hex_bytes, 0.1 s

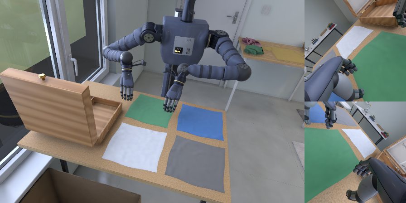R -72 694 1020, 0 100 -2, 16 -2 -99, 52, tips 15 14 124, 21 80 125, 4 80 125, -12 82 122, -28 83 109. L 160 697 942, -1 100 -1, 46 1 89, 52, tips 15 -13 124, 21 -80 126, 4 -81 125, -12 -81 122, -28 -83 109. Base. Camera 1569, 5 58 81, 100 -9 0

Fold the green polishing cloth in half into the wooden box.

87084F82280080080075380080080080080080080080080080080080080080080080180181780080080074A800800800800800800800800800800800800800800800800800800
